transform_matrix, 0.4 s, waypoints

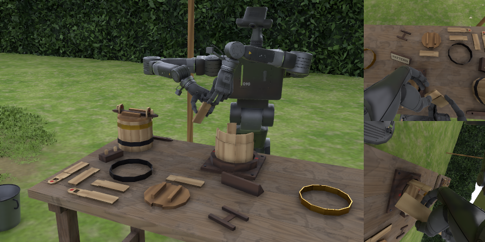R 407 -244 208, 81 12 -57, -31 92 -25, 38, tips 16 19 124, 24 72 125, 6 72 126, -10 42 56, -22 42 51. L 466 -203 284, -41 -46 -79, -85 -13 51, 22, tips 15 -28 124, 24 -65 125, 6 -65 125, -10 -40 66, -22 -39 60. Base. Camera 1875 -111 638, -94 -14 -31, -15 99 0
right matrix: -0.489 -0.312 0.815 0.407 -0.377 0.918 0.125 -0.244 -0.786 -0.247 -0.566 0.208; gripper: 0.038; thumb: 0.016 0.019 0.124; index: 0.024 0.072 0.125; middle: 0.006 0.072 0.126; ring: -0.010 0.042 0.056; little: -0.022 0.042 0.051
left matrix: 0.337 -0.848 -0.408 0.466 -0.878 -0.127 -0.461 -0.203 0.340 0.514 -0.788 0.284; gripper: 0.022; thumb: 0.015 -0.028 0.124; index: 0.024 -0.065 0.125; middle: 0.006 -0.065 0.125; ring: -0.010 -0.040 0.066; little: -0.022 -0.039 0.060
base: 0.000 0.000 0.000

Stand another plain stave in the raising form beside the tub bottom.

right matrix: -0.490 -0.311 0.814 0.407 -0.377 0.918 0.124 -0.244 -0.786 -0.246 -0.567 0.208; gripper: 0.023; thumb: 0.016 0.031 0.122; index: 0.023 0.067 0.125; middle: 0.006 0.066 0.124; ring: -0.011 0.042 0.056; little: -0.021 0.041 0.052
left matrix: 0.349 -0.840 -0.414 0.450 -0.871 -0.128 -0.474 -0.217 0.345 0.527 -0.777 0.257; gripper: 0.012; thumb: 0.015 -0.033 0.124; index: 0.024 -0.061 0.125; middle: 0.006 -0.060 0.125; ring: -0.010 -0.040 0.065; little: -0.021 -0.040 0.059
